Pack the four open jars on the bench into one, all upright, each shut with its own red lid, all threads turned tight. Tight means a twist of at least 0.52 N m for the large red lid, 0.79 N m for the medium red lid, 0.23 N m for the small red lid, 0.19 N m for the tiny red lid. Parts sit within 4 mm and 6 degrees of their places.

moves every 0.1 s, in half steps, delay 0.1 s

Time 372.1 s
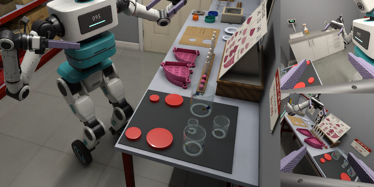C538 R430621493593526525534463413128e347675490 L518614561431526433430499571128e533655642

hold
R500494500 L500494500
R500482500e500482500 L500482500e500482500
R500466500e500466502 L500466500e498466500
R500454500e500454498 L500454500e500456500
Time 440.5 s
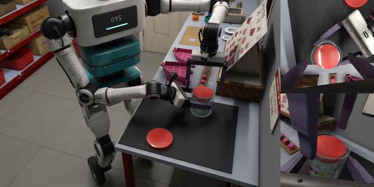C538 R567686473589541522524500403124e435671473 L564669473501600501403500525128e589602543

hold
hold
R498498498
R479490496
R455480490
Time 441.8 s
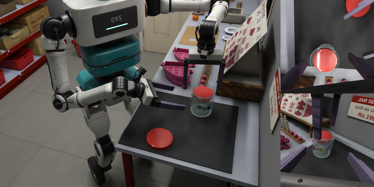C538 R528668456589542518520500402128e405673464 L556665464504599485400505505128e588602540

R422462447500506502500 L430500427449460499500e495512483
R423462447500506502500 L430504427449460501500e492514469
R423464445502506502500 L427514430467458508500
R421464445500506500500 L423522432485458517500
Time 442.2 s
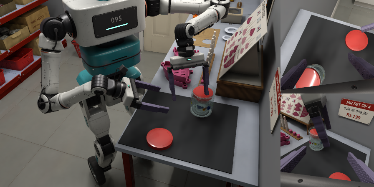C538 R513661445589543514515500401128e392670459 L542667450511591460403501477128e586605531

R421462445500506500500e439470490 L423526432496458521500
R423464447500504500500e444470492 L424532438502458522500
R423464447500506500500e444470492 L430540447520458521500
R423464447500506502500e446470491 L434548459540460521500
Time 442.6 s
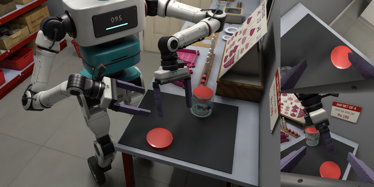C538 R495653433590543510511500401128e378663456 L525674436509594468417489446128e574611509

R424464449500506502500e450468495 L435554465546460520500
R428466450500506500500e455472498 L441558468542460517500
R444474461e467480500 L462556478526468512500
R463482474500502500500e482486499 L482546489511478504500
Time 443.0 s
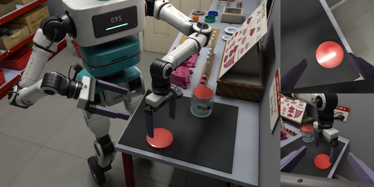C538 R479645422590544506507500400128e369657455 L512688429500600501438501422128e555617491

R481490487 L497526496500488502500
L502508498498496500500
L502500500
hold
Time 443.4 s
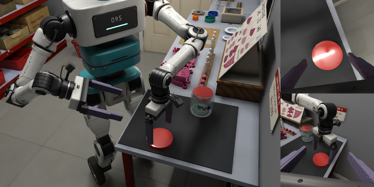C538 R478644421590544506507500400128e367656455 L512690429500600500441500419128e554618491

L500502500
L500520500
L500540500
L500544500
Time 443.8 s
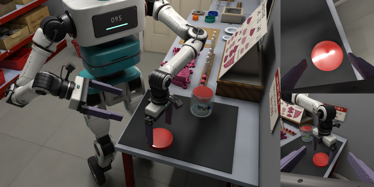C538 R478644421590544506506500400128e367656455 L512694429500600500441500419128e553620491

L502536500500500500460
L502520500498500500460
L500506500500500500460
L500500500500500500500
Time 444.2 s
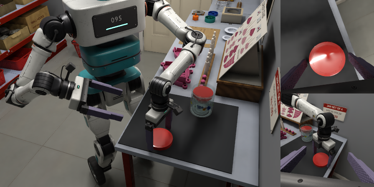C538 R478644421590544506506500400128e367656455 L512699429500600500441500419118e553623491

hold
L500500500500500500460
L502498502500498500490
L517484513496488499490
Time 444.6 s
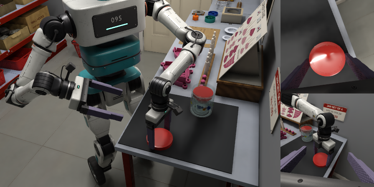C538 R478644421590544506506500400128e367656455 L512699429500600500441500419109e553623492

L537466526487474498490
L551450534473464497500
L559436536463458496500
L559428536455456500500
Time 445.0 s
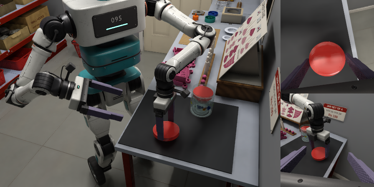C538 R478644421590544506507500400128e367656455 L525686436506597476467479408109e569619505

L559424536454456504500
L558422542467454510500
L559424548484454515500
L562428550493456518500
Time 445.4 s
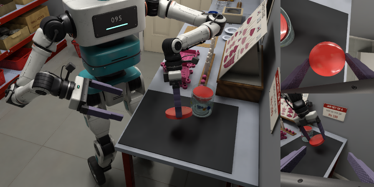C538 R478644421590544506507500400128e367656455 L536671445510590458498458409109e583616526

L564432554497456517500
L568440561513454518500
L569450569534454520500
L570468573540454521500e508468523
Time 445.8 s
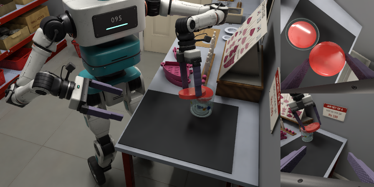C538 R478644421590544506507500400128e367656455 L551658459510595470535469412109e588609538

L570488575533454516500e508476533
L559508559520462511500
L539522538509474505500
L519516517504486501500
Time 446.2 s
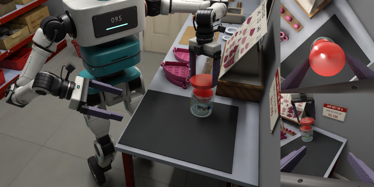C538 R478644421590544506506500400128e367656455 L564659472506599489563488423109e589607546

L505506505
hold
hold
R521510515 L498514502
